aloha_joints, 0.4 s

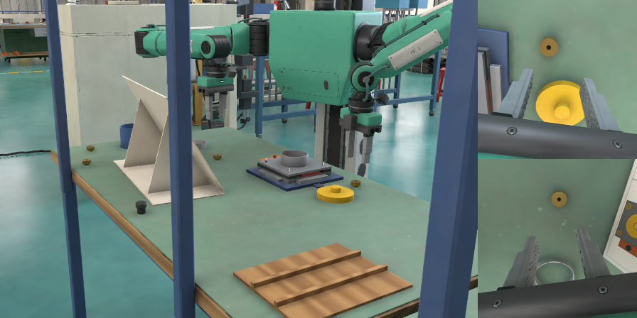R joints 88 42 -88 126 -92 91 1, 444 -139 922, 1 0 -100, 99 -12 1, 42. L joints -42 120 22 130 94 -58 34, 421 342 873, -1 -1 -100, 36 93 -1, 52. Torso joints 575. Base. Camera 1682 979 1262, -74 -61 -28, -64 77 1
[-0.730, 2.102, 0.385, 2.262, 1.644, -1.006, 0.591, 0.47, 1.536, 0.739, -1.541, 2.204, -1.600, 1.592, 0.016, 0.38, 0.575, 0.000, 0.000, 0.000]

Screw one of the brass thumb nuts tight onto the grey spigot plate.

[-0.729, 2.101, 0.384, 2.263, 1.644, -1.006, 0.591, 0.47, 1.536, 0.738, -1.541, 2.206, -1.601, 1.592, 0.017, 0.38, 0.575, 0.017, -0.018, 0.070]
